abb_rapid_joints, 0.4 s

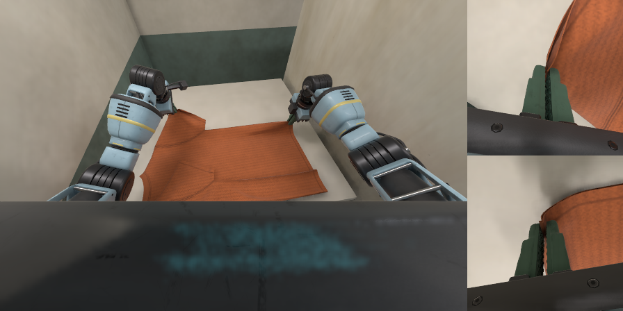R joints 69 19 -41 49 -134 82 -85, 649 -264 209, 23 9 -97, -96 -16 -24, 6. L joints 56 13 -19 78 17 -92 -66, 640 253 282, 48 2 -88, -87 -16 -48, 3. Torso joints 512. Base. Head 0 54. Camera 93 0 714, 58 0 -81, 0 -100 0
T_ROB_R: MoveAbsJ [68.9,18.9,-40.6,49.1,-134.4,82.0,-85.0], vmax, fine, tool0;
T_ROB_R: g_MoveTo 5.9;
T_ROB_L: MoveAbsJ [55.9,13.4,-19.0,77.7,16.9,-91.7,-66.0], vmax, fine, tool0;
T_ROB_L: g_MoveTo 3.2;
Set_torso [511.6];
Set_base [0.0,0.0,0.0];
Set_head [0.0,54.4];

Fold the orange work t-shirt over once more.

T_ROB_R: MoveAbsJ [74.1,14.1,-41.4,35.7,-134.4,77.6,-89.8], vmax, fine, tool0;
T_ROB_R: g_MoveTo 7.1;
T_ROB_L: MoveAbsJ [59.4,12.6,-19.6,70.4,16.9,-87.7,-68.1], vmax, fine, tool0;
T_ROB_L: g_MoveTo 0.8;
Set_base [-21.1,-5.6,0.2];
Set_head [0.1,54.4];
